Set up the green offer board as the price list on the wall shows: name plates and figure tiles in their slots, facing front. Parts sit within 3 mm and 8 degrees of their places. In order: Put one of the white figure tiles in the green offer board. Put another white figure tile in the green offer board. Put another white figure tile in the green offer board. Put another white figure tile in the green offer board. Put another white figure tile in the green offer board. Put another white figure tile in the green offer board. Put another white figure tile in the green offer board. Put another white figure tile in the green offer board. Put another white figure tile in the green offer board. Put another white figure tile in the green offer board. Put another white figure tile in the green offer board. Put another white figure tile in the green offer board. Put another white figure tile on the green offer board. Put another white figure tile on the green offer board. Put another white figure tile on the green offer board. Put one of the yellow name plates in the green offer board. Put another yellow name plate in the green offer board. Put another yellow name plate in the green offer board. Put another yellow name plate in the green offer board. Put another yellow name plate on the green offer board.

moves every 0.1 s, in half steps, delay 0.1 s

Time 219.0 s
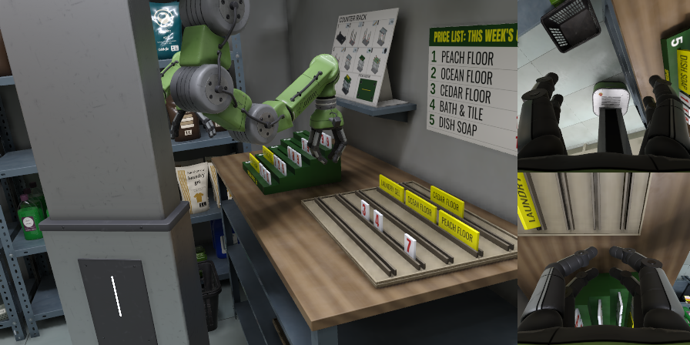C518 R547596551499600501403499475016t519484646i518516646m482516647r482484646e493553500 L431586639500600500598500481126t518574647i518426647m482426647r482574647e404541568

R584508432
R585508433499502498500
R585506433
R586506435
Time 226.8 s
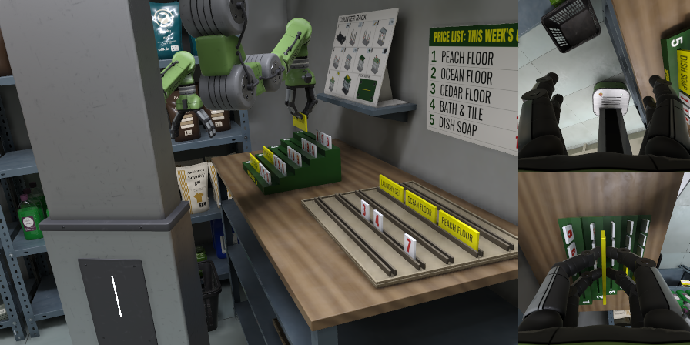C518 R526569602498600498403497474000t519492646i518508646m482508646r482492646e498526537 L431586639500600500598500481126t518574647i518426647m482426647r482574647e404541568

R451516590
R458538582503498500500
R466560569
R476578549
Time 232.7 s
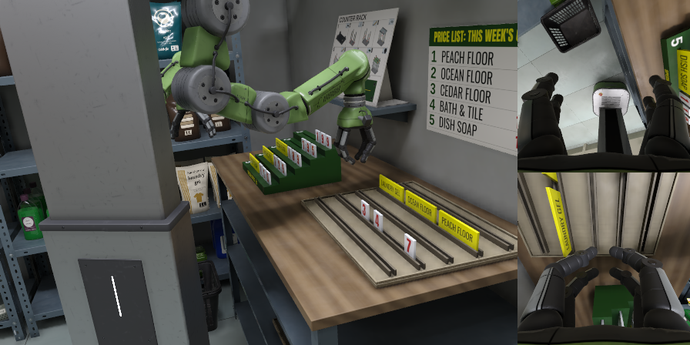C518 R564594538499600500403499476016t519484646i518516646m482516647r482484646e500547499 L431586639500600500598500481126t518574647i518426647m482426647r482574647e404541568

R558512413
R560512412
R561512414500502497500e533494484
R561510414e535492484
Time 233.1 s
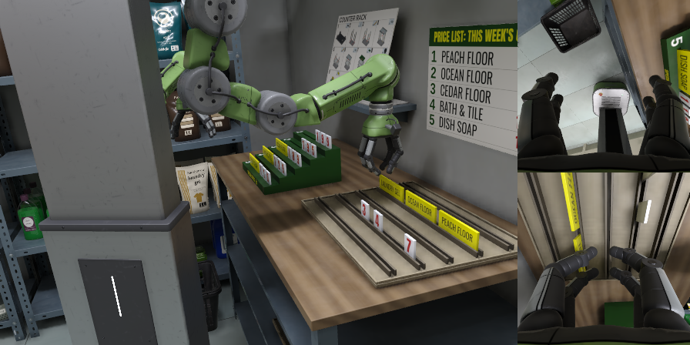C518 R577597520499600500403499476016t519484646i518516646m482516647r482484646e506547495 L431586639500600500598500481126t518574647i518426647m482426647r482574647e404541568

R560510416e540492483
R558510420
R553512430498500497500
R538518450
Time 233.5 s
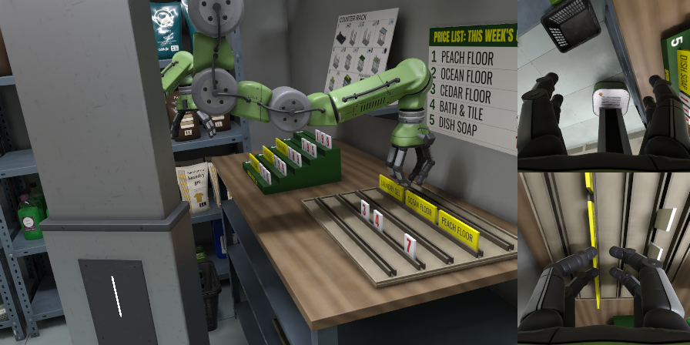C518 R591600502499600501403499477016t519484646i518516646m482516647r482484646e516545491 L431586639500600500598500481126t518574647i518426647m482426647r482574647e404541568

R520522470
R508516487
R499506496
hold
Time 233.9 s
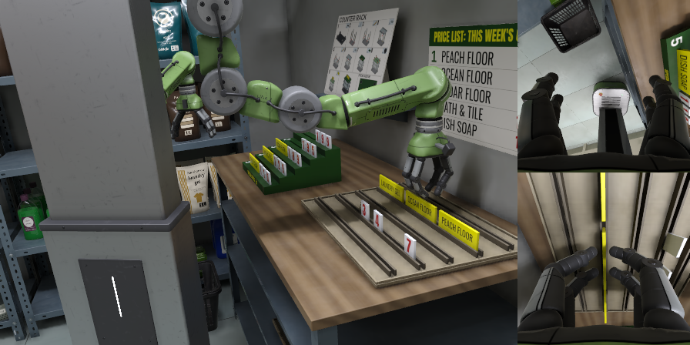C518 R595604497500600500403500477016t519484646i518516646m482516647r482484646e518545490 L431586639500600500598500481126t518574647i518426647m482426647r482574647e404541568

hold
hold
R496506498500502500500
R496516498
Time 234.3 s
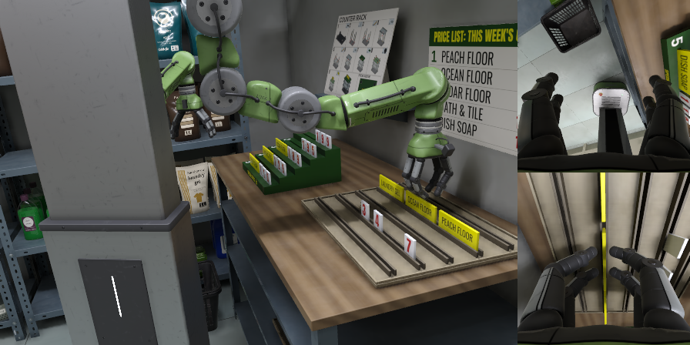C518 R595604497500600500403500477016t519484646i518516646m482516647r482484646e518546490 L431586639500600500598500481126t518574647i518426647m482426647r482574647e404541568

R496526498
R499532498t500502500i500498501m500497500r500502500
R497526500t500504500i500496501m500495500r500505500
R497516500t500504500m500495500
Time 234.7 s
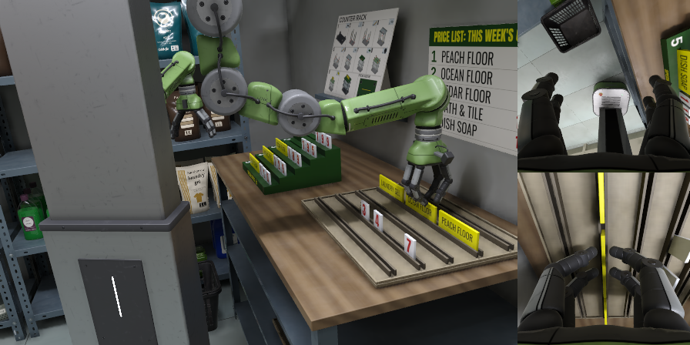C518 R595611497500600500403500478015t519484646i518515647m482515647r482485646e518548490 L431586639500600500598500481126t518574647i518426647m482426647r482574647e404541568

R498508497t500504500i500494500m500494500r500505500
Rt500504500i500494499m500494499r500505500
Rt500504500i500494499m500494499r500505500
Rt500504500i500494500m500499500r500501500
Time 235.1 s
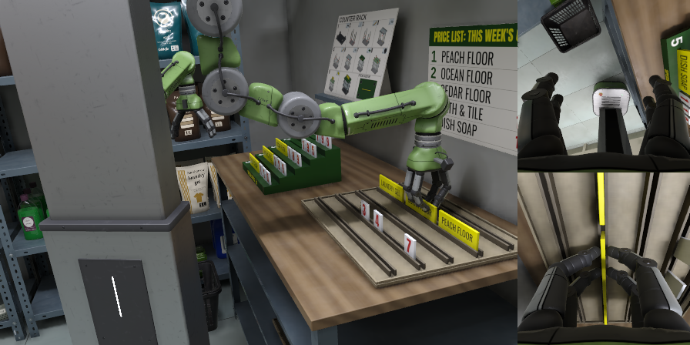C518 R595612497500600500403500478004t519489646i518510647m482510647r482490647e518548490 L431586639500600500598500481126t518574647i518426647m482426647r482574647e404541568

Rt500503498i500494497m500494497r500506497
Rt500510495i500484492m500483492r500516492
Rt500516491i500476486m500475486r500525486
R497496500t500517491i500476486m500475486r500525486
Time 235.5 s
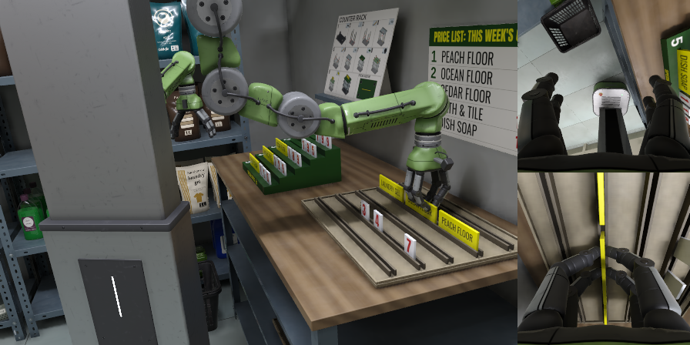C518 R595612497500600500403500478001t519491646i518508646m482508646r482491646e518549490 L431586639500600500598500481126t518574647i518426647m482426647r482574647e404541568

R497488500
R499478498
R499466498
R496458498
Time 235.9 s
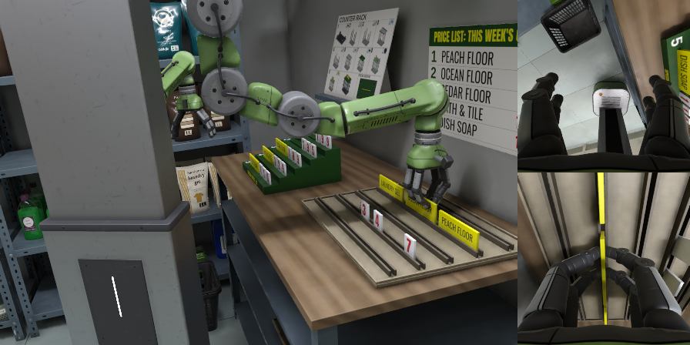C518 R595609497500600500403500478000t519491646i518507646m482507646r482491646e518547490 L431586639500600500598500481126t518574647i518426647m482426647r482574647e404541568

R497470500
hold
R499498498
hold
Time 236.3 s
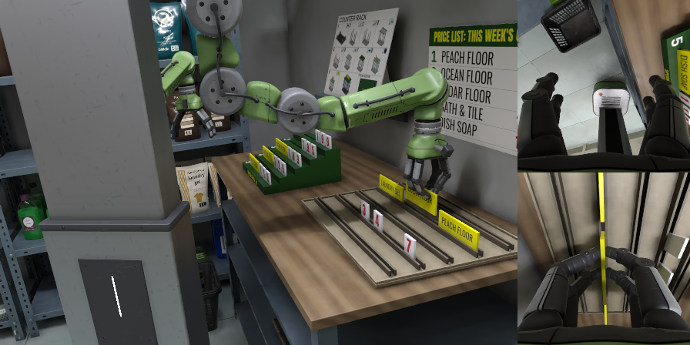C518 R595605497500600500403500478000t519491646i518507646m482507646r482491646e518546490 L431586639500600500598500481126t518574647i518426647m482426647r482574647e404541568

hold
hold
R478494501
R458492506501498502500
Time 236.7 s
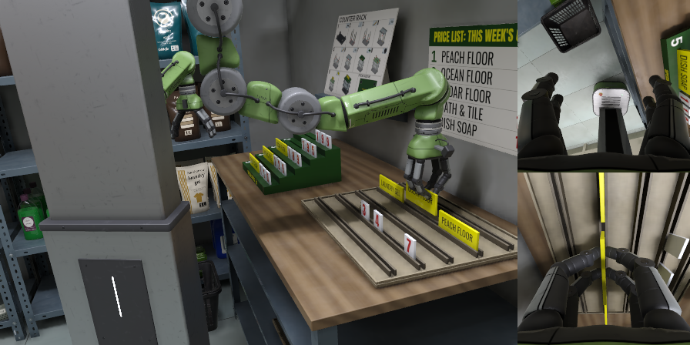C518 R594605497500600500403500478000t519491646i518507646m482507646r482491646e516546490 L431586639500600500598500481126t518574647i518426647m482426647r482574647e404541568

R440490516
R431488531500498500500
R440484554
R460484571501498502500
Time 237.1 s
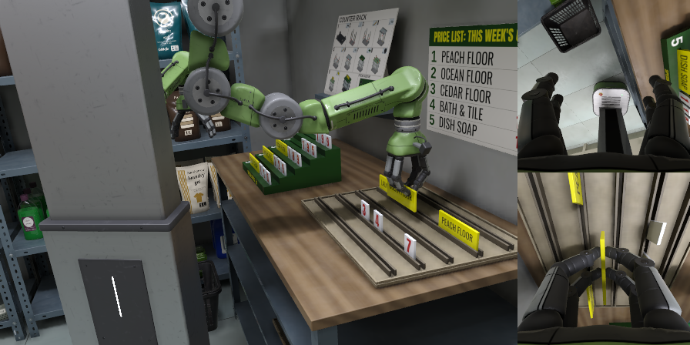C518 R581602504500600500403500476000t519491646i518507646m482507646r482491646e505549492 L431586639500600500598500481126t518574647i518426647m482426647r482574647e404541568

R488486575
R508490569501498502500
R516496553
R514504532
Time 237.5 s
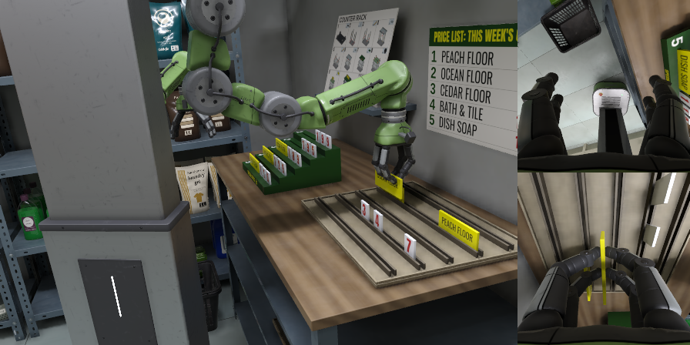C518 R581600519499600500403499475000t519491646i518507646m482507646r482491646e508548496 L431586639500600500598500481126t518574647i518426647m482426647r482574647e405541568

R506504515
R500498503
hold
hold
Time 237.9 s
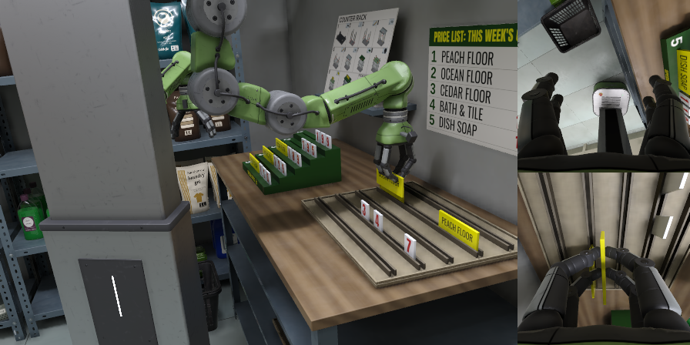C518 R582601521499600500403500475000t519491646i518507646m482507646r482491646e509548497 L431586639500600500598500481126t518574647i518426647m482426647r482574647e404541568

B501500500
B508504499
B519509499
B529514498
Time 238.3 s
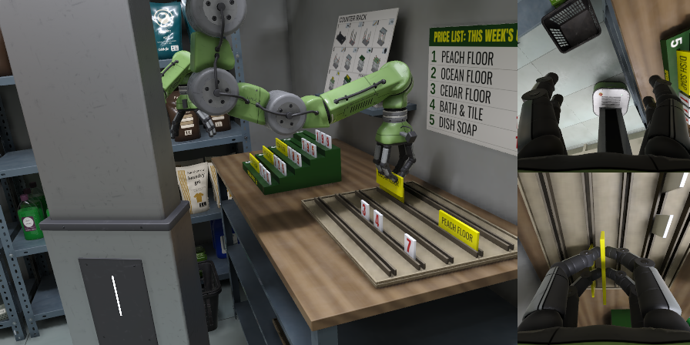C518 R582601523499600501403500475000t519491646i518507646m482507646r482491646e508548501 L431585641499600501598501481126t518574647i518426647m482426647r482574647e404541572

B531515498
B525512499
hold
hold
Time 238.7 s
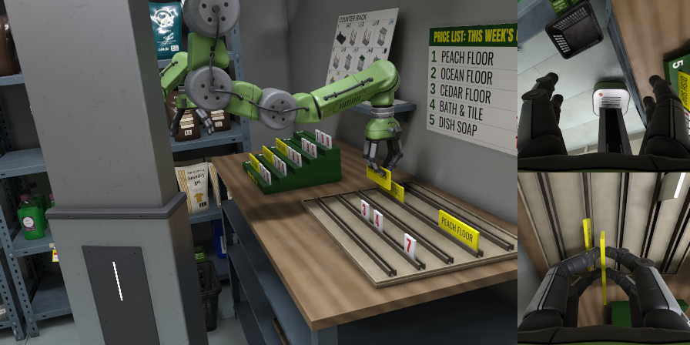C518 R578601537500600499403500475000t519491646i518507646m482507646r482491646e505548511 L427588656500600499598500481126t518574647i518426647m482426647r482574647e401541583

hold
hold
hold
hold
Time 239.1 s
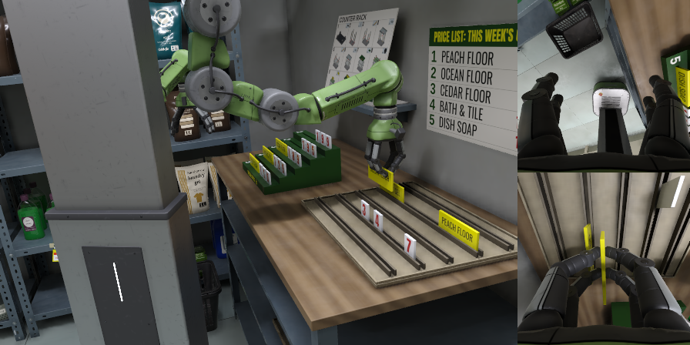C518 R579601532499600501403500476000t519491646i518507646m482507646r482491646e506548510 L429585651499600501598501481126t518574647i518426647m482426647r482574647e401541582

hold
hold
hold
hold
